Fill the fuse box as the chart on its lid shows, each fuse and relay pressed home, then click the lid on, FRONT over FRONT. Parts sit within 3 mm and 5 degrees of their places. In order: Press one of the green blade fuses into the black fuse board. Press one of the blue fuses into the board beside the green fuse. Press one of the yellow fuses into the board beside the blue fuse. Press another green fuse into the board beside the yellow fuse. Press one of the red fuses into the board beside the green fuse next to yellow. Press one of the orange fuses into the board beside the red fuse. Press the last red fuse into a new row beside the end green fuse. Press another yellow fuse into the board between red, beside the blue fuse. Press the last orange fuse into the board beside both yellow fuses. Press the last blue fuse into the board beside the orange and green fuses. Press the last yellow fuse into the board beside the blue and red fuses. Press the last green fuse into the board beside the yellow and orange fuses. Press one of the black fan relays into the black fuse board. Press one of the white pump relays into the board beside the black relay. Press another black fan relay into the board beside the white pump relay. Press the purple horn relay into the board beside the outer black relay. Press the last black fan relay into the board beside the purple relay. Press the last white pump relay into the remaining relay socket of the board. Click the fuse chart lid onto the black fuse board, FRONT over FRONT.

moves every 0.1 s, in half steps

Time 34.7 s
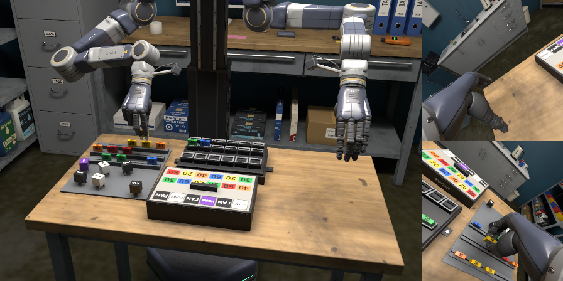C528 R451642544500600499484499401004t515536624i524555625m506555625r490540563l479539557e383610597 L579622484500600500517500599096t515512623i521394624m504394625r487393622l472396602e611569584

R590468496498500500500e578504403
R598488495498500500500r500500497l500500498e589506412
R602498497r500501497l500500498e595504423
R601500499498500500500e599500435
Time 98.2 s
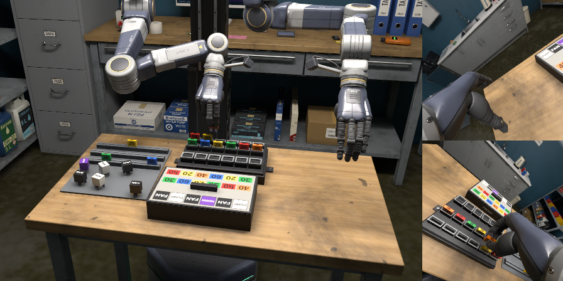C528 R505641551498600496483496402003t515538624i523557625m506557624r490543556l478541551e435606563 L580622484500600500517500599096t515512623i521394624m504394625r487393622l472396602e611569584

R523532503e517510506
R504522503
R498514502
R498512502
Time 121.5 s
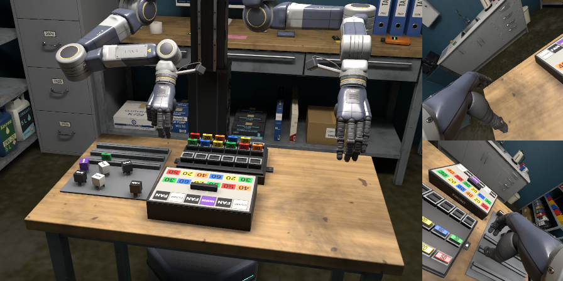C528 R465642541500600498485498401033t515523624i524570625m506571625r490540566l478539559e394601576 L579622484500600500517500599096t515512623i521394624m504394625r487393622l472396602e611569584

R396498489e409480580
R394498491502500500500e418476587
R394502491e427474592
R396502489e439474592
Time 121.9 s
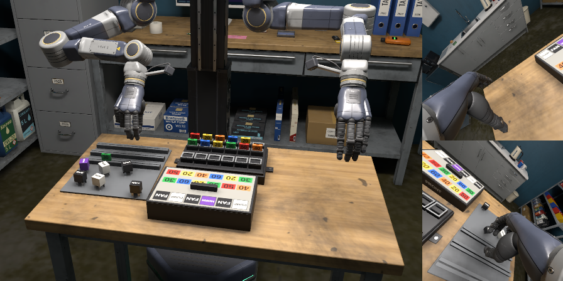C528 R442643538500600499485499401033t515523624i524570625m506571625r490540566l478539559e376596595 L579622484500600500517500599096t515512623i521394624m504394625r487393622l472396602e611569584

R398508489e451476591
R402516490e464480583
R423524494
R445528497
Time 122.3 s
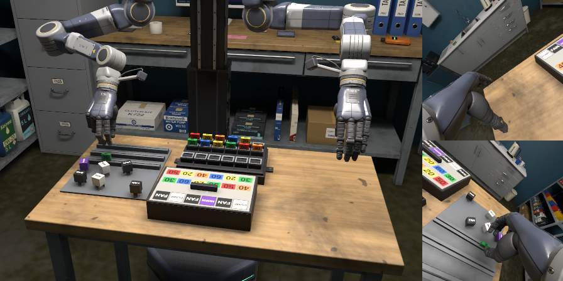C528 R424647536500600499485499401033t515523624i524570625m506571625r490540566l478539559e367592613 L579622484500600500517500599096t515512623i521394624m504394625r487393622l472396602e611569584

R469524498
R488520500
R496514501
R498510502
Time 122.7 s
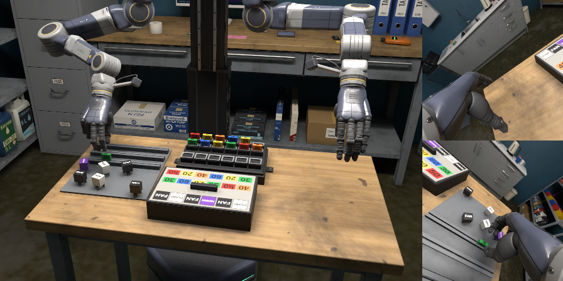C528 R421651535500600499485499401033t515523624i524570625m506571625r490540566l478539559e367593617 L579622484500600500517500599096t515512623i521394624m504394625r487393622l472396602e611569584

R498506502
hold
hold
R500500502
R500502502502500500500t500505500i500497500m500497500
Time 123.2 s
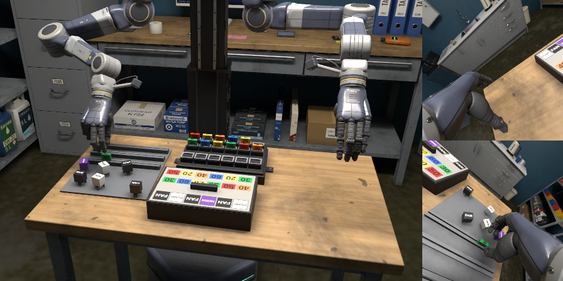C528 R421652535500600499485499401033t515523624i524570625m506571625r490540566l478539559e367594617 L579622484500600500517500599096t515512623i521394624m504394625r487393622l472396602e611569584

R500508502i500496500m500496500
R500514502t500505500i500496500m500496500
R501522504t500505500i500496500m500496500
R500526502500502500500t500504500i500496500m500496500e506512497
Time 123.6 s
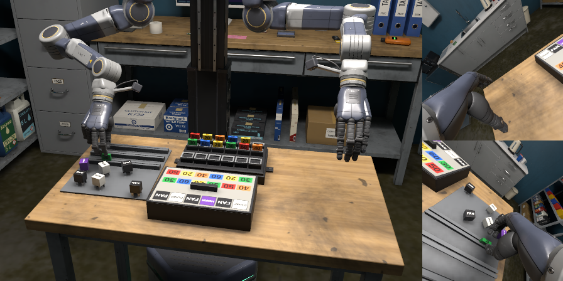C528 R421655535500600500485500401022t515528624i524566625m506566625r490540566l478539559e368595617 L579622484500600500517500599096t515512623i521394624m504394625r487393622l472396602e611569584

R500526502t500504500i500496500m500496500e505508495
R500522502500500500500t500504500i500495500m500496500e504508498
R500514502t500504500i500495500m500496500
R498508502t500505500i500495500m500496500
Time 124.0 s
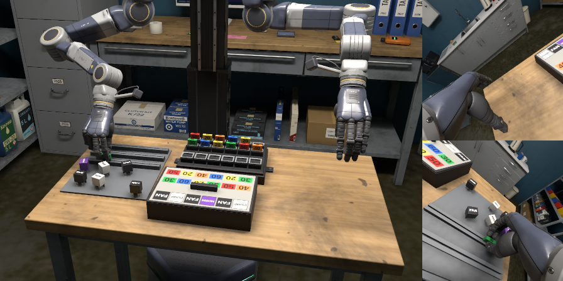C528 R421660535500600500484500401012t515533624i524560625m506561625r490540566l478539559e369597617 L579622484500600500517500599096t515512623i521394624m504394625r487393622l472396602e611569584

Rt500505500i500495500m500496500
Rt500505500i500495500m500496500
Rt500500499i499500500m500496501
Rt500502499i499498499m500501500
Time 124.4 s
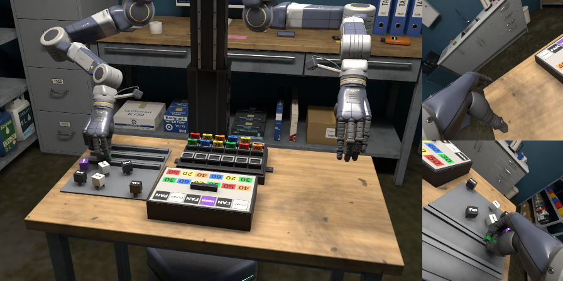C528 R421660536500600500484500401007t515535625i524557626m506557626r490540566l478539559e369597617 L579622484500600500517500599096t515512623i521394624m504394625r487393622l472396602e611569584

Rt501511496i499495498m500497498r500500499l501500499
Rt502520493i498490497m500494496r500500497l501500497
Rt503525491i498488496m499489495
R500496502t503523491i497488495r500500497
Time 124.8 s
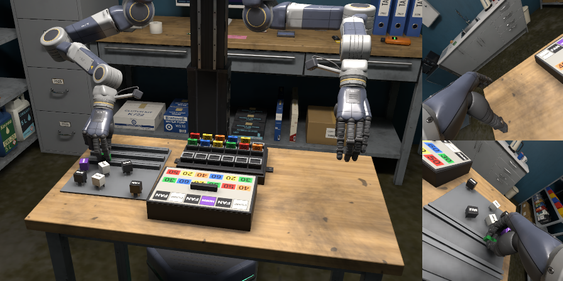C528 R421660536500600500484500401003t515538624i524556626m506557625r490540563l479539557e369597617 L579622484500600500517500599096t515512623i521394624m504394625r487393622l472396602e611569584

R500480502r500500497l500500498
R500458502l500500498
R504430501m500490495r500500497l501501498
R516412502r500500497l501501498e489456475
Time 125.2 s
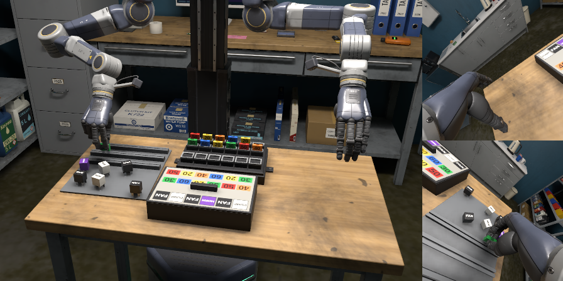C528 R422649535500600500484500401003t515538624i523556625m506557625r491540560l479540554e368594616 L579622484500600500517500599096t515512623i521394624m504394625r487393622l472396602e611569584

R545422506e500466452
R574444509r500501498l500500498e515488429
R592468508e531506411
R600488509498500500500e546516403
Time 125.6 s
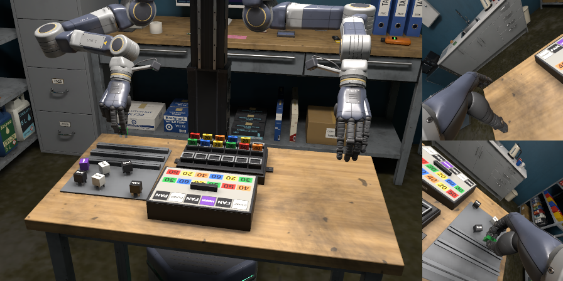C528 R438638537500600500484500401003t515538624i523556625m507557625r491541558l479540552e370590602 L579622484500600500517500599096t515512623i521394624m504394625r487393622l472396602e611569584

R602498511r499501498l500501499e558520402
R602500511e572518402
R602500511e581518407
R601498513t502522491r500502499l500501499e588518416
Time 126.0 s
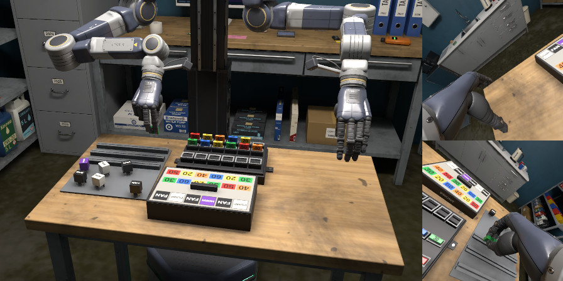C528 R461638539500600499484499401003t515538624i523556625m507557625r490541556l479541551e385594581 L579622484500600500517500599096t515512623i521394624m504394625r487393622l472396602e611569584

R601498513498500500500e595514423
R602500511e602510432
R602500511e603506442
R600500511e607506454
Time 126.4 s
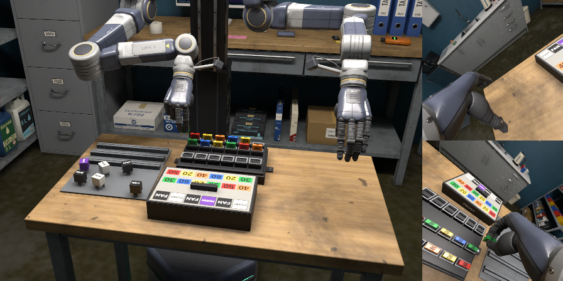C528 R481638540499600499484498401003t515538624i523556625m507557625r490543556l478542551e407596566 L580622484500600500517500599096t515512623i521394624m504394625r487393622l472396602e611569584

R600498511498500498500e606504464
R600498511e607498472
R601498513e608494480
R601498513498500500500
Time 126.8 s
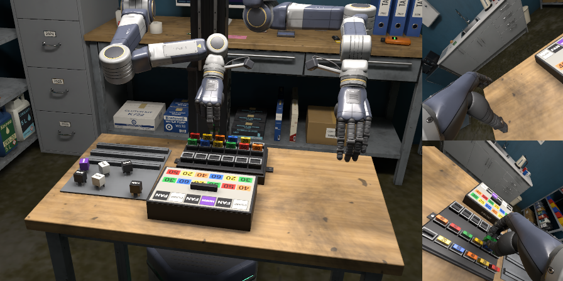C528 R506638543499600498483498401003t515538624i523556625m507557625r490543556l478542551e431596559 L580622484500600500517500599096t515512623i521394624m504394625r487393622l472396602e611569584

R600498511m499489494
R600500511e601490505
R598502512e600486511
R594506510498500498500e591488517
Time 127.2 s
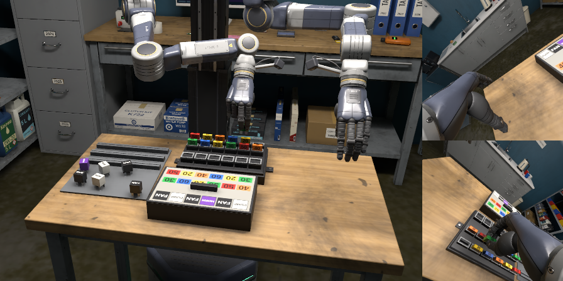C528 R528639545499600497483497401003t515538624i523556625m506557625r490543556l478542551e454594560 L580622484500600500517500599096t515512623i521394624m504394625r487393622l472396602e611568584

R572520509e569498519
R545530508
R521530505
R504522501
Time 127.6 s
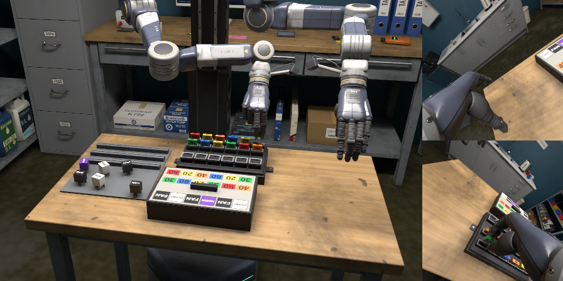C528 R538645546499600497483497401003t515538624i523556625m506557625r490543556l478542551e464595564 L580622484500600500517500599096t515512623i521394624m504394625r487393622l472396602e611568584

R498516500
R498512502
hold
hold
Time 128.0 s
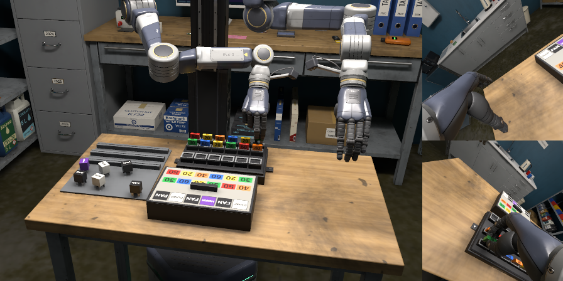C528 R538647545500600496483496401003t515538624i523556625m506557625r490543556l478542551e464596564 L579622484500600500517500599096t515512623i521394624m504394625r487393622l472396602e611569584

hold
R496498502
hold
R497500506500504498500
R497502510499506496500
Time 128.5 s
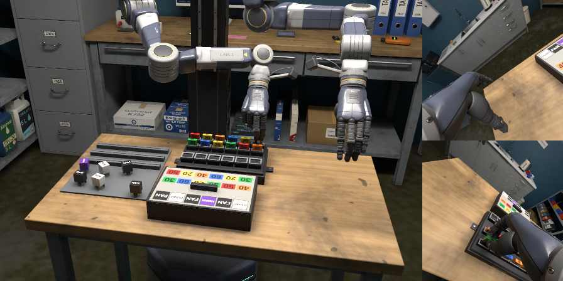C528 R537647545500600496483496402003t515538624i523556625m506557625r490543556l478542551e464597564 L580622484500600500517500599096t515512623i521394624m504394625r487393622l472396602e611569584

R497504508498504496500
R499506504498502498500
R498510502
R498512502
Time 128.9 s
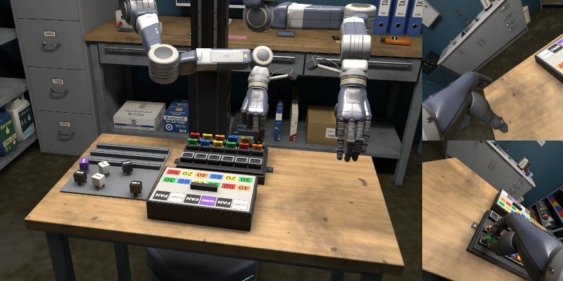C528 R538649546502600495480496402003t515538624i523556625m506557625r490543556l478542551e464598565 L580622484500600500517500599096t515512623i521394624m504394625r487393622l472396602e611569584

R498510502
R498506502
hold
hold
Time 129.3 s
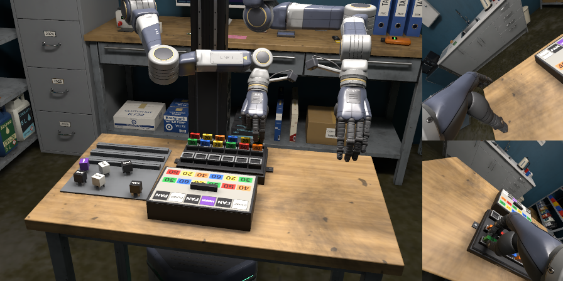C528 R538650546502600495480496402003t515538624i523556625m506557625r490543556l478542551e464599565 L579622484500600500517500599096t515512623i521394624m504394625r487393622l472396602e611569584

R498504502t504527488i498486495m499486493l500499501
R499506504t507544473i495477488m498478486r500500501
R497510504t511553459i493470483m497472480
R497514504t510553458i492471483
